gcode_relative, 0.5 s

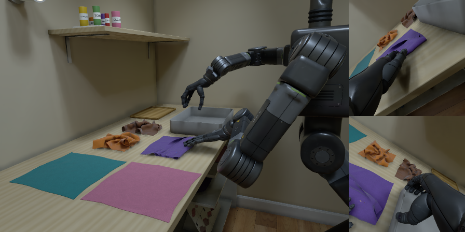R 481 -160 952, 9 14 -99, 100 -2 9, 60, tips 15 9 125, 21 84 126, 4 84 125, -12 85 121, -28 87 110. L 360 -26 777, 22 0 -98, -98 1 -22, 30, tips 56 -104 74, 27 -143 97, 4 -155 100, -18 -145 97, -40 -123 85. Base. Camera 77 939 1191, 40 -89 -24, -91 -41 -2

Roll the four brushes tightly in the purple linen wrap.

T1 G91 G1 X0.0 Y0.0 Z0.0 A0.0 B0.0 C0.0 S59.4
T2 G91 G1 X-0.1 Y-0.4 Z-2.4 A0.0 B0.3 C0.0 S28.8
T2 M100 (middle) 1.0 1.9 1.5
